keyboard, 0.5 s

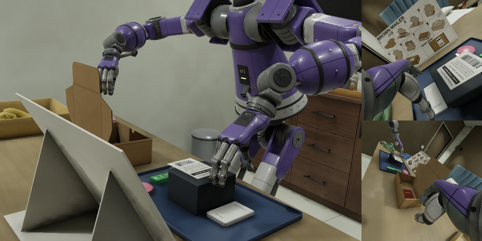R -245 250 1354, -1 97 -24, -5 -24 -97, 30, tips 15 25 124, 21 69 125, 4 69 126, -12 70 122. L 125 310 772, 0 100 -1, 77 0 64, 96, tips 15 12 123, 21 -102 125, 4 -106 125, -12 -107 122. Base. Camera 417, 1 25 97, 100 -4 0

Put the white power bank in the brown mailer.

L> d2 f33 s1 e2
